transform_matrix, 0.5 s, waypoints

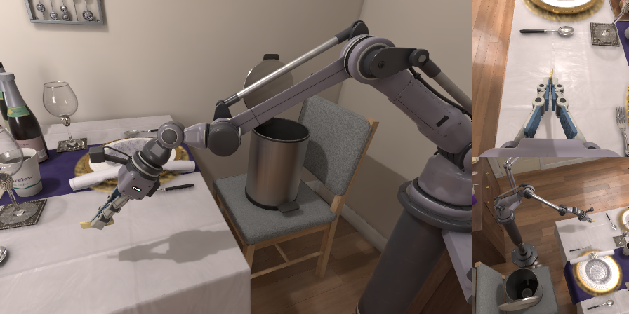R 669 357 104, 48 45 -75, 69 -73 0, 2. Camera 271 641 504, 31 -81 -49, -92 -38 6
matrix: 0.543 0.687 0.482 0.669 0.517 -0.726 0.454 0.357 0.662 0.003 -0.749 0.104; gripper: 0.002

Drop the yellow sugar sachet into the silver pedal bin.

matrix: 0.547 0.681 0.486 0.666 0.512 -0.732 0.449 0.343 0.662 0.003 -0.750 0.124; gripper: 0.000
